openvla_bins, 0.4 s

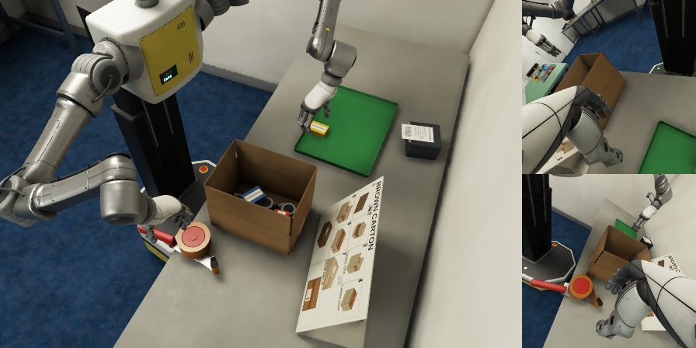R -244 139 1033, -11 69 72, 67 -48 57, 60, tips 12 13 134, 25 89 135, 6 89 136, -11 89 131. L 182 -179 1350, 19 58 79, 80 -56 22, 69, tips 12 -9 134, 25 -94 136, 7 -94 136, -11 -94 131. Base. Camera 1992, -1 -60 -80

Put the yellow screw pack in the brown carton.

128 128 128 128 128 128 147 128 128 128 128 128 128 128 128 128 128 128 128 147 94 212 119 89 89 170 128 128 128 128 128 128 128 128 128 128 128 128 128 128 128
